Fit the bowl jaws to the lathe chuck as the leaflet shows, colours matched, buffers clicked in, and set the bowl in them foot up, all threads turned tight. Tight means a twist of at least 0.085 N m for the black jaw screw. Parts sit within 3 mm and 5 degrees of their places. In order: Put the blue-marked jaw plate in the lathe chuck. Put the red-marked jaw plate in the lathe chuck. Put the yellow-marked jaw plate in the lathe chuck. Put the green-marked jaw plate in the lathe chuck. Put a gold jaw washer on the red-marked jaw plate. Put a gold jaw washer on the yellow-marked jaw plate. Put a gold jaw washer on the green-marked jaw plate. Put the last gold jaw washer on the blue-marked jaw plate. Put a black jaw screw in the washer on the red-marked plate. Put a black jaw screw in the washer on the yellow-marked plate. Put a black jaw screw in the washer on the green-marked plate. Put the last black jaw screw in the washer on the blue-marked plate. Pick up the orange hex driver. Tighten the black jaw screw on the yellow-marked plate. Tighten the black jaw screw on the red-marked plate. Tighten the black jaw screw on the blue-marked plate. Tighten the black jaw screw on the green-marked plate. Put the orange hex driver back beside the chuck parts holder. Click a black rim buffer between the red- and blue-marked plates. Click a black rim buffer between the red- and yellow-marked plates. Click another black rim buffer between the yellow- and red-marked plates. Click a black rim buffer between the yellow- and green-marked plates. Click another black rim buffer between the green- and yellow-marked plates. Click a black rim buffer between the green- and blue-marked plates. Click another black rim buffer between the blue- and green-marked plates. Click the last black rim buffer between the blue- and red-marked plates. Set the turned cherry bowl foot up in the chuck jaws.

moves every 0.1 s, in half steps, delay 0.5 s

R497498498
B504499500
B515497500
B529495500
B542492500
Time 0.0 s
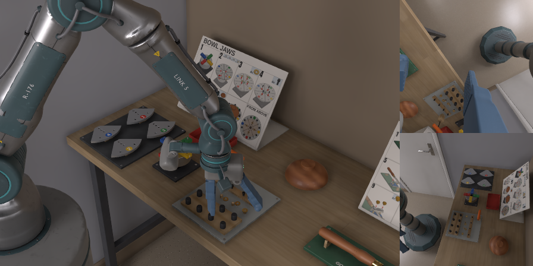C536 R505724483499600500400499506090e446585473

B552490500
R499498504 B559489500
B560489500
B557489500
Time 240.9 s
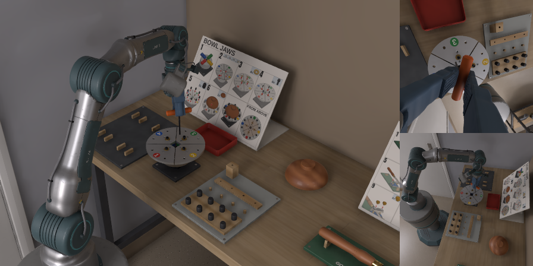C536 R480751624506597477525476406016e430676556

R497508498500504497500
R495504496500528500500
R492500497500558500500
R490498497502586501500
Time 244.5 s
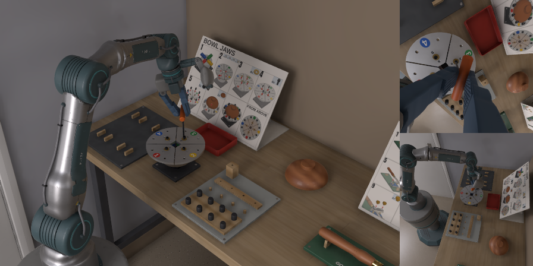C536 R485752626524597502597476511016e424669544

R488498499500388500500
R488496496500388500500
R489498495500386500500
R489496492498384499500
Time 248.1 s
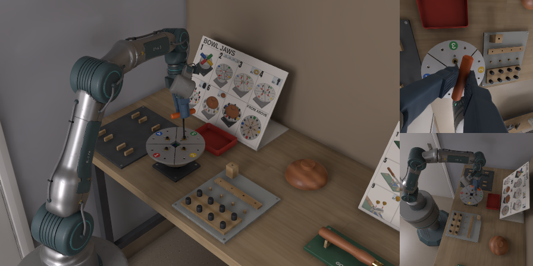C536 R484753623511597477540475412016e431676555

R487506501500612500500
R489506502500612500500
R490506503500612500500
R492506504500610500500
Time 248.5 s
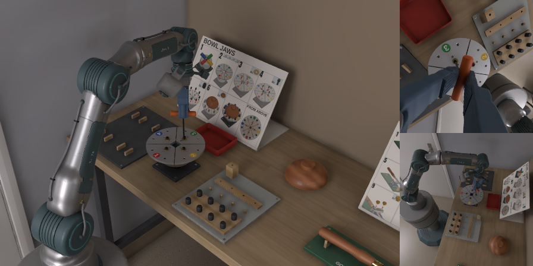C536 R483753623496597475486475404016e434679558

R494506505499610502500
R495506506499612502500
R497506508499612502500
R498506506499612502500
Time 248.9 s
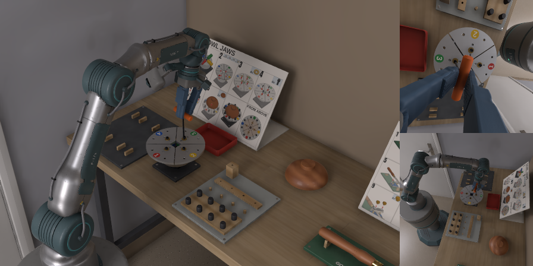C536 R480753624479597489415476453016e438679555

R501506506499612502500
R502500507500612500500
R504498505500612500500
R506498502502610501500
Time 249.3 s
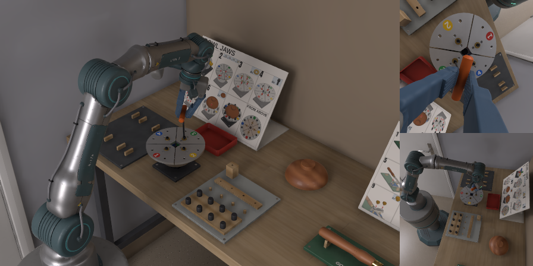C536 R480753626477597508408475529016e436674548

R507498500500610503500
R508498499500610503500
R507498498499610502500
R506498495499610502500
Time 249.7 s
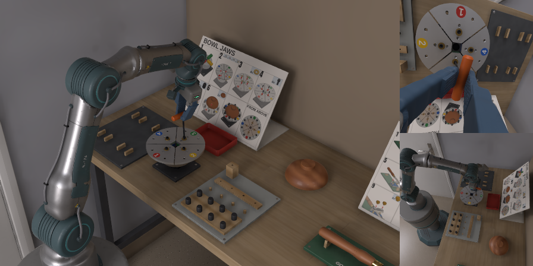C536 R481754628490597522459476588016e429670541

R505498494500610503500
R504498491500610503500
R503498490500610503500
R501498488500610503500
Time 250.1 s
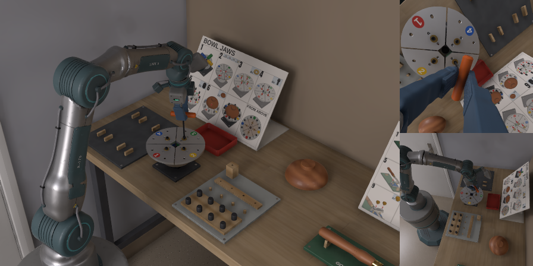C536 R483754628509597523536475590016e424667538

R500498490502600501500
R498498489502582501500
R498494493
R497488498500494500500
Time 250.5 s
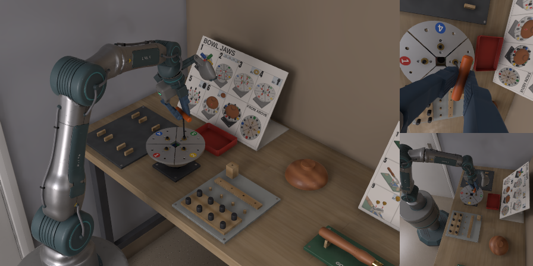C536 R485754627523597509590475536016e423668541

R496484502500460500500
R496488502500440500500
R496494505500420500500
R494498505500400500500
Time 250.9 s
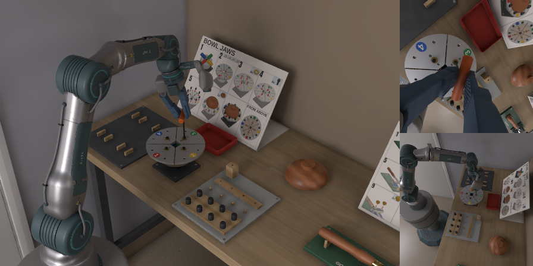C536 R486754625524597496595475482016e424670546

R492496504501390498500
R492496501501388498500
R490496500501390498500
R488496499500390500500
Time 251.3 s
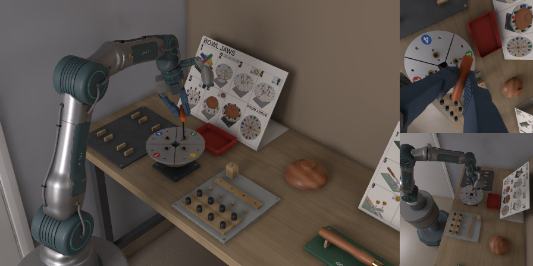C536 R485752626524597503596476514016e424669543

R488496496500388500500
R488496493500386500500
R488498493500384500500
R487498491500384500500
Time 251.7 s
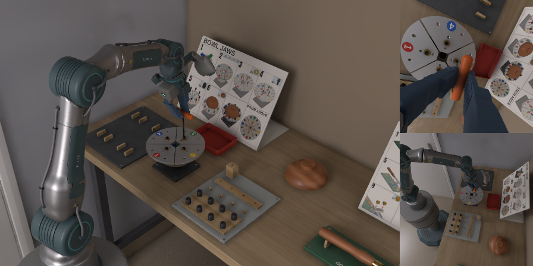C536 R484752627514597519557476579016e423667538

R488498489498384499500
R492496487498384499500
R493496485497384500500
R496498485497384500500
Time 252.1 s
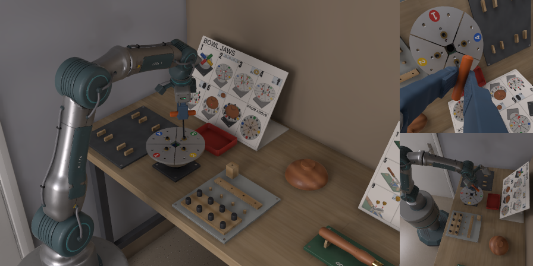C536 R481752626493597523470476592016e428669539

R497498483497384500500
R499498484498384499500
R503498485498384499500
R505498486498384499500
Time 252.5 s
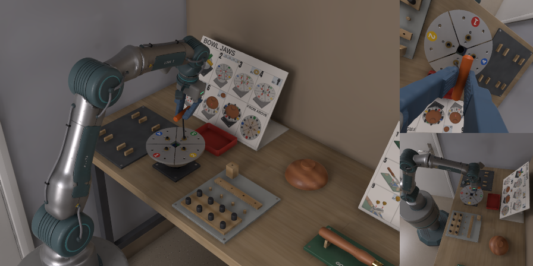C536 R480752624478597510411476538016e434673545

R507498488498384499500
R507496490498384499500
R508494493498386499500
R508496496500386497500
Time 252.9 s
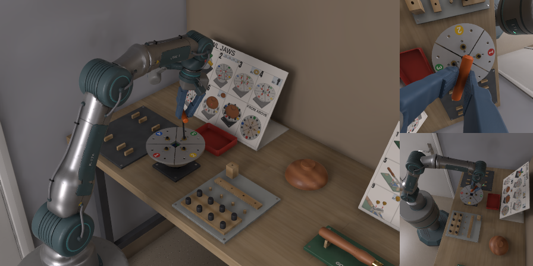C536 R480752622477597492409476466016e437676551

R510496497500392497500
R507496498500410497500
R503496500500438497500
R500496500501470498500
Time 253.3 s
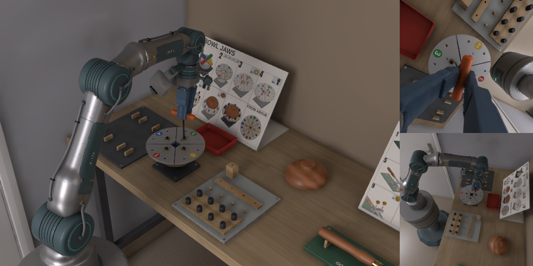C536 R483752620493597477476476406016e435678556

hold
hold
hold
R497498510498500499500
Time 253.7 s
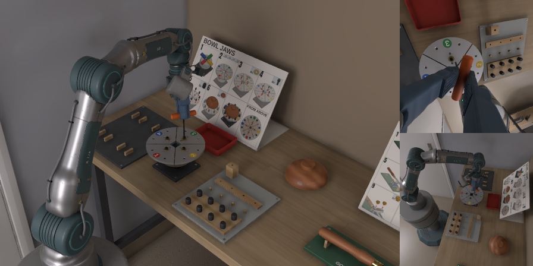C536 R485751620510597477538476411016e430675553

R495500521
R495504516
R496506505
R498506499
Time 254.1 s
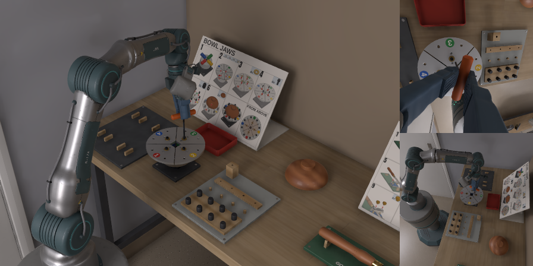C536 R485751620510597478541476412016e430674553

R498506496500506500500
R495504496500528500500
R494500495499554502500
R489500495499582502500
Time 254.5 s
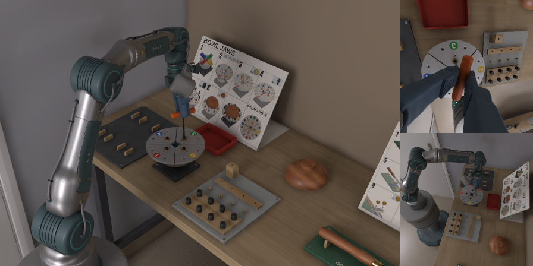C536 R484753623511597477541475413016e431676556

R489500495499600502500
R486500495500608500500
R487500498502610501500
R487500501502612501500
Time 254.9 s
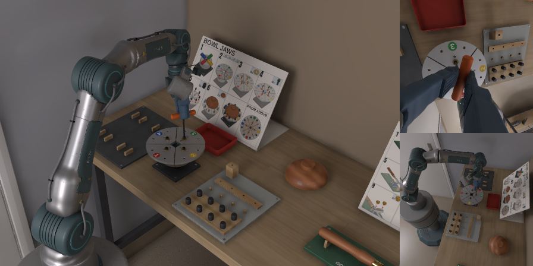C536 R484754623508597476529475407016e431677556

R489500502499612502500
R489498505499610502500
R491498506500610500500
R492498507500610500500
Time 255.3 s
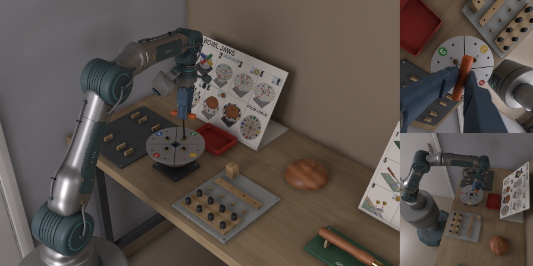C536 R482754623488597479451475417016e437680558

R495498506500610500500
R497498508499610502500
R500498507499610502500
R501498506499610502500
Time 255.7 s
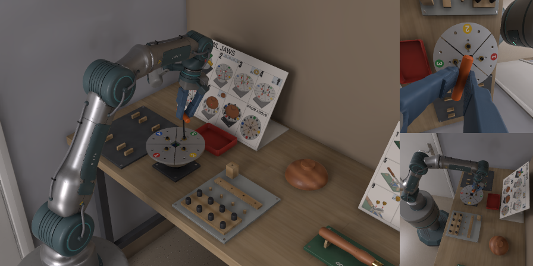C536 R480754624476597495405475479016e438677553

R504498505499612502500
R505498504499610502500
R506498502499610502500
R506498499500610503500
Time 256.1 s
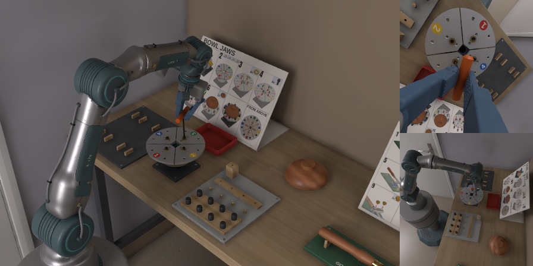C536 R480754627480597514420475554016e434672545

R507498498502610501500
R506498495500610503500
R506498495499610502500
R505498494499610502500
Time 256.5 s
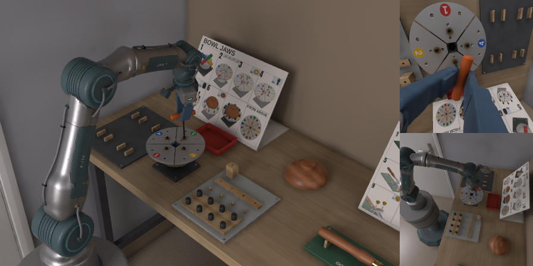C536 R482754628497597524485476596016e427669539

R504498491500610503500
R503498490502610501500
R501498488502606501500
R500498490502592501500
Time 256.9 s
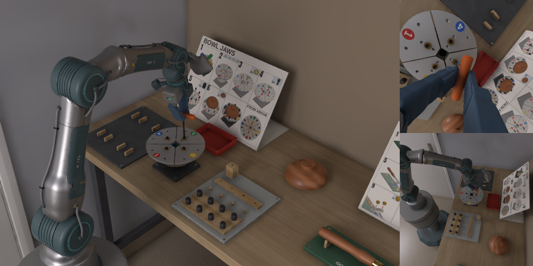C536 R484754628513597521552475582016e424667538

R499498492502568501500
R498492496500522500500
R497486500500480500500
R496486502500450500500
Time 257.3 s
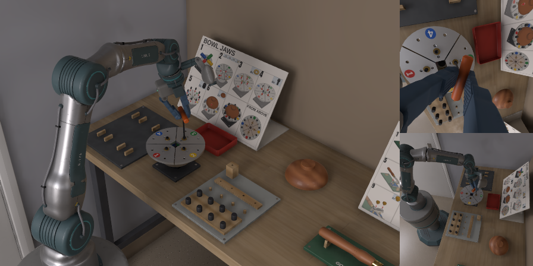C536 R485754626525597504595475519016e423669542

R495492504500434500500
R495496504501412498500
R492496504501396498500
R492494501501388498500
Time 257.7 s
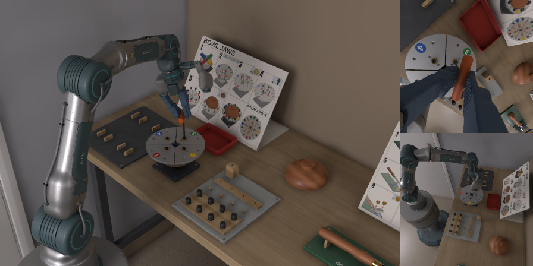C536 R486753626524597497596475489016e424670546

R490496503500388500500
R490496500500390500500
R488496499500390500500
R486496495500388500500
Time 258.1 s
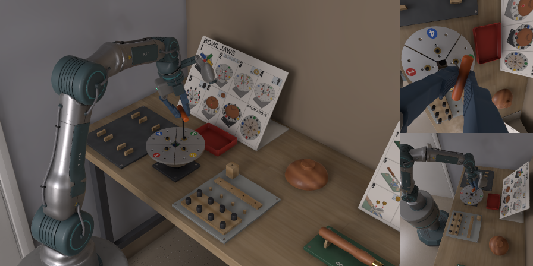C536 R485753627523597509589476538016e423668542

R488498493500386500500
R489498492500384500500
R488496489500382500500
R491496486497384500500
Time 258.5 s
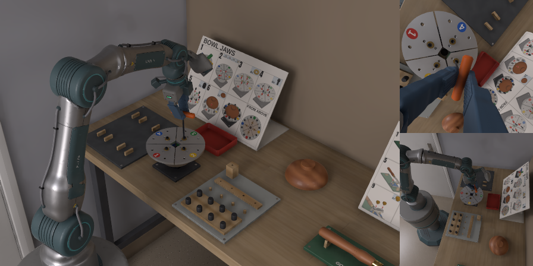C536 R483752627509597522533476591016e423667537

R493498485497384500500
R495498486497384500500
R496498485500384500500
R497498483498384499500
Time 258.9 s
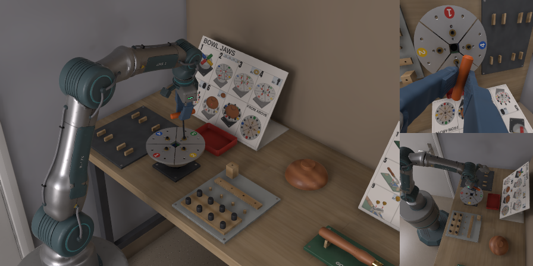C536 R481752626487597521444476579016e430670540

R500498483498384499500
R505498486498384499500
R507496488498384499500
R505496489497384498500
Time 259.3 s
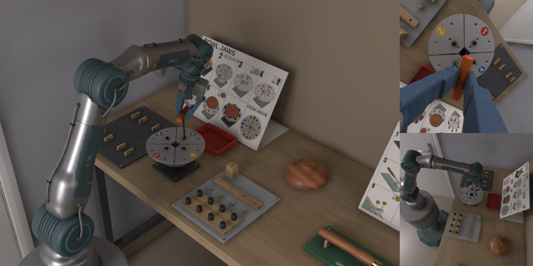C536 R480752624476597506405476520016e435673546

R506496492500384497500
R509496494500384497500
R511496495500386497500
R508496499500400497500
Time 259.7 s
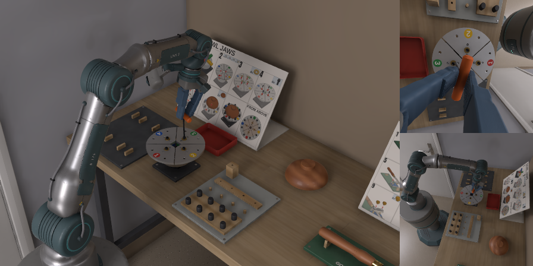C536 R482752621482597484430476433016e437678554

R503496500500420497500
R501496498500452497500
R498496499500482500500
R498498499500496500500
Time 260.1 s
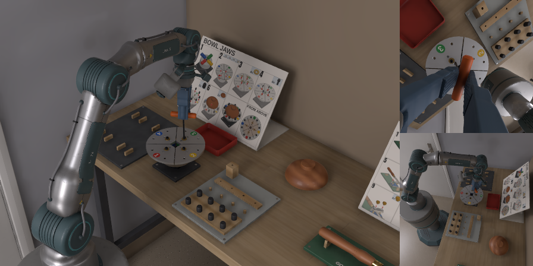C536 R484752620500597476504476403016e433677555

R498498499500500500500
hold
R497498508498500499500
R497500520
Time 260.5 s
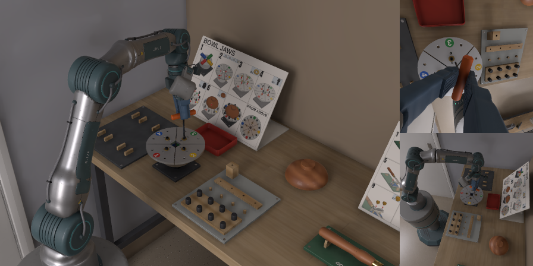C536 R484752620510597478541476412016e430675553

R497504518498500499500
R498504506
R497504498
R497506498
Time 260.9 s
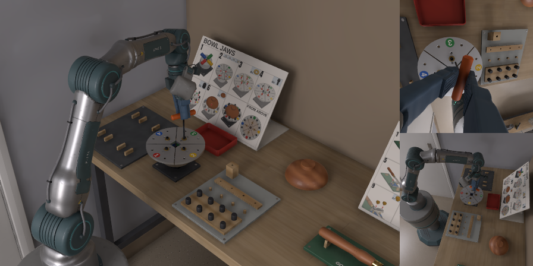C536 R485752620510597478541475412016e430675554

R497506498500522500500
R494502495500550500500
R492500494500578500500
R489500495500598500500
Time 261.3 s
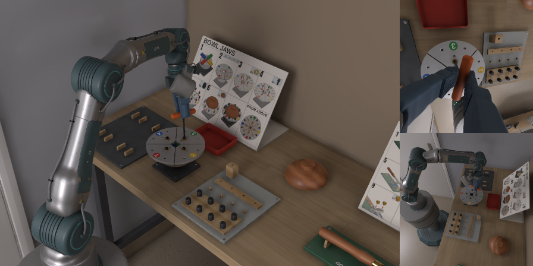C536 R484753623511597477541474413016e431676556

R488500496502608501500
R488500499502610501500
R487500501500612500500
R488500503500612500500
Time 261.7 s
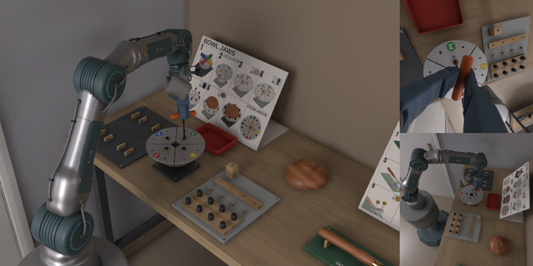C536 R484754623505597475519475405016e432678557

R489500505500610500500
R491500506502610501500
R494500508500612500500
R497500508500612500500
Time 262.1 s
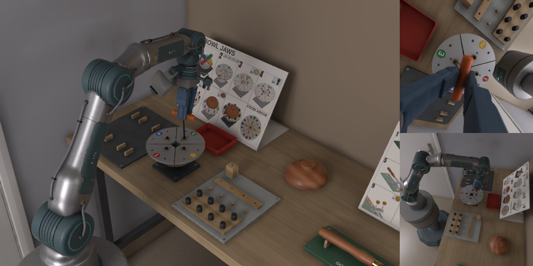C536 R482754623486597479446475420016e437680558

R497500508499610502500
R500500507500610500500
R502500507499610502500
R504500505499610502500
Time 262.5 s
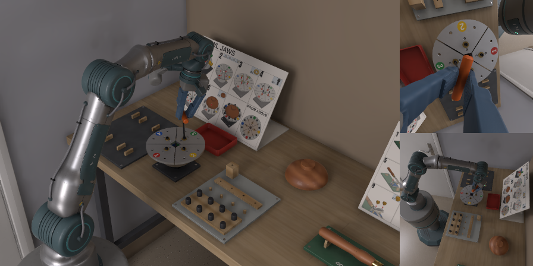C536 R480754625475597499403475495016e438677552

R505498504499610502500
R506498502500610500500
R506498499502610501500
R507498498500610503500
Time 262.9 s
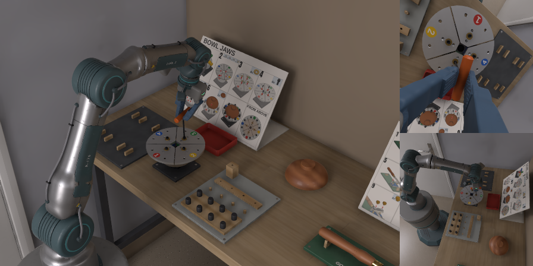C536 R481754627482597517430475567016e433672544

R507498498500610503500
R506498495500608503500
R505498494500608503500
R504498491500610503500
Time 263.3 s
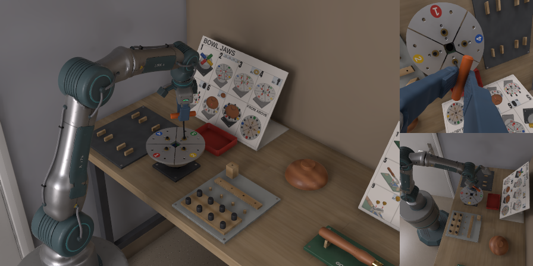C536 R482754628498597525491475596016e428669539

R501500491500610503500
R500500490500610503500
R500500490500596503500
R499498492502576501500
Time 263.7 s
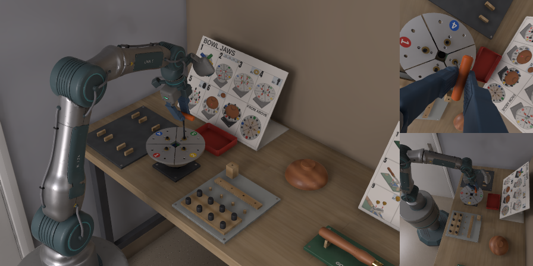C536 R484754628517597519564475573016e423667538

R498494496502532501500
R497488500500486500500
R496486502500454500500
R496488502501436498500
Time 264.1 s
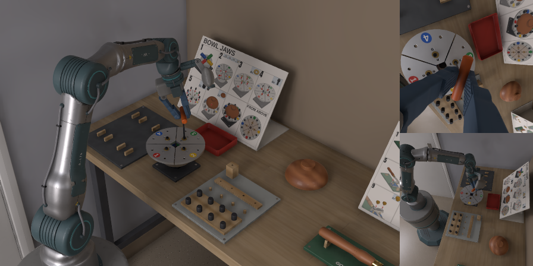C536 R486754626525597499597475497016e424670545

R496494502501416498500
R495496504500398500500
R492496504500390500500
R490496503501388498500
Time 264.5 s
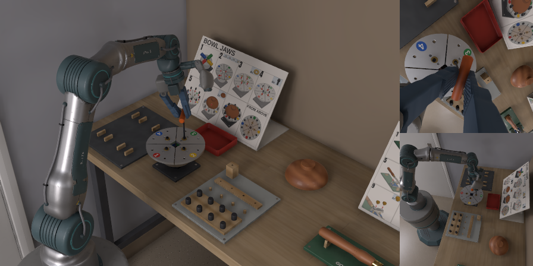C536 R485753626524597499597476497016e424670545

R490496500503390500500
R488496499500390500500
R488496496500388500500
R488498493500386500500
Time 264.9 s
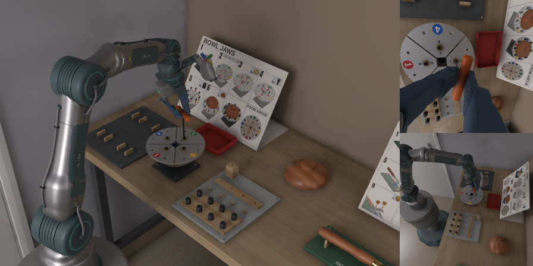C536 R485753627520597513581476553016e423668540

R489496492500384500500
R488498489500384500500
R489498487498384499500
R491498486498384499500
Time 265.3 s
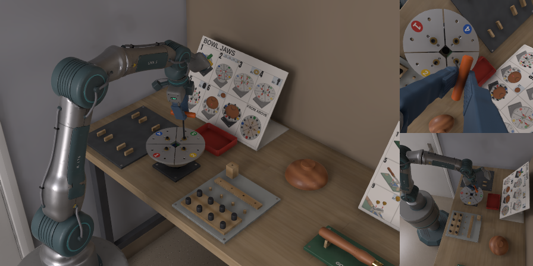C536 R483753627502597524507476597016e425668537

R493496485497384500500
R496496485497384500500
R499498484498384499500
R501498486498384499500
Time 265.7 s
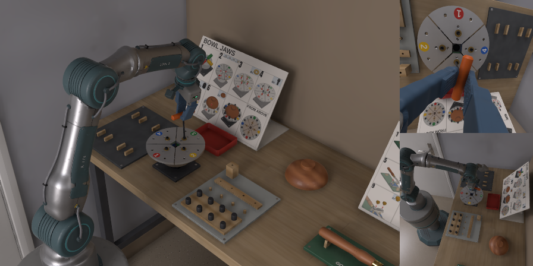C536 R481752626485597519439475576016e430670541

R502498487498384499500
R504498488498384499500
R507496488498384499500
R509494491498384499500
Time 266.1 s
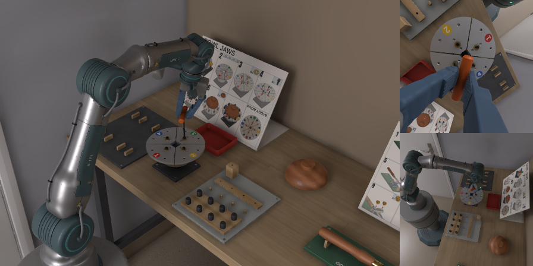C536 R480752623476597499403476493016e437675550

R509496494498384496500
R508498496500384497500
R507496498500396497500
R506496499500416497500
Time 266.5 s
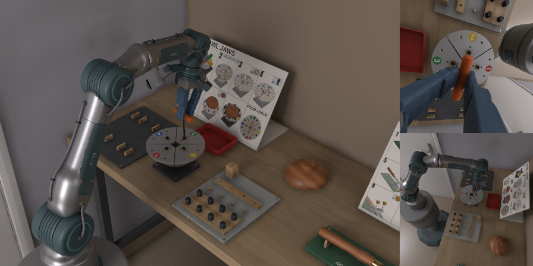C536 R482752620485597481442476422016e437678555

R503496500500446497500
R500496500500476500500
R498498499500494500500
hold
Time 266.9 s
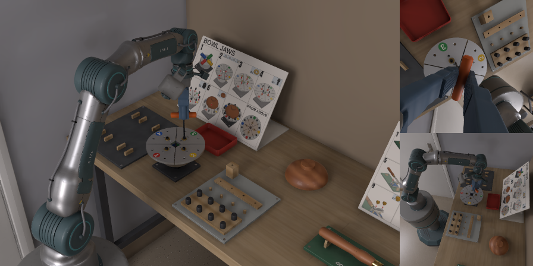C536 R484752620504597476519476405016e432676554

hold
R496496505
R495498516
R495502516498500499500
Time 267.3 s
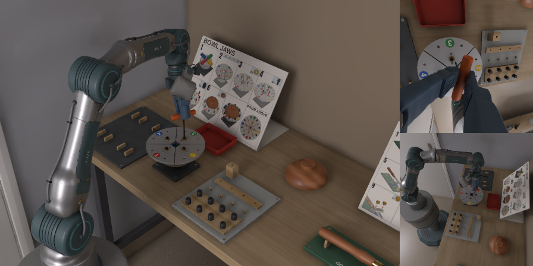C536 R485752620511597478542475412016e430675553

R497504508
R497504498
R498508496
R497506498500518500500
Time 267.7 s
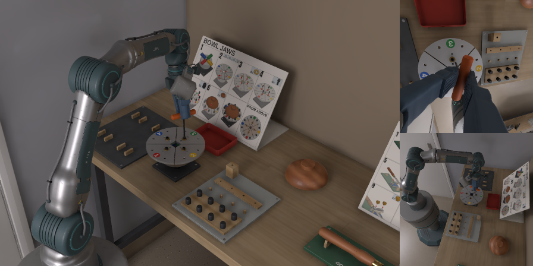C536 R485752622511597478541475412016e430676554

R494502495499544502500
R492498494499572502500
R489500495500594500500
R486500495500606500500
